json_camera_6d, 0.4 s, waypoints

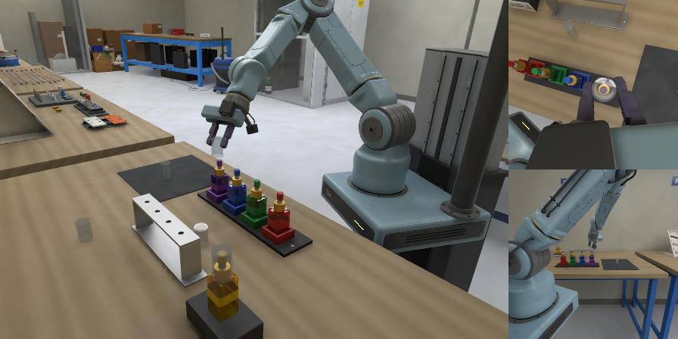R -78 -66 868, -31 92 -25, -89 -20 40, 28. Base. Camera 448, 2 -92 -40
{"arm": {"position": [-0.078, -0.066, 0.868], "rotation": [-0.321, -0.349, -0.881, -0.894, -0.196, 0.403], "gripper": 0.028}, "base": [0.000, 0.000, 0.000]}

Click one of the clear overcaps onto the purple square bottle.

{"arm": {"position": [-0.074, -0.062, 0.870], "rotation": [-0.311, -0.353, -0.883, -0.902, -0.184, 0.391], "gripper": 0.019}, "base": [0.000, 0.000, 0.000]}
